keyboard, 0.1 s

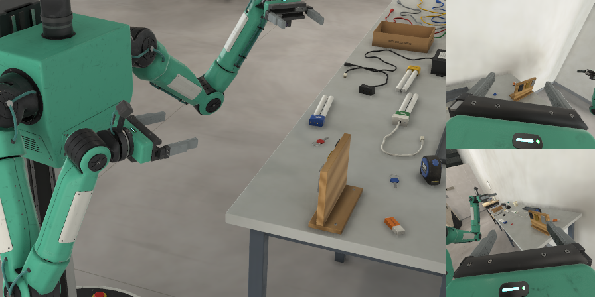R -97 673 1395, 78 7 62, 61 13 -78, 110. L 217 606 1942, 41 7 -91, -91 -3 -41, 110. Base. Camera 1825, 0 46 89, 100 -1 0

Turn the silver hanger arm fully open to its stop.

-
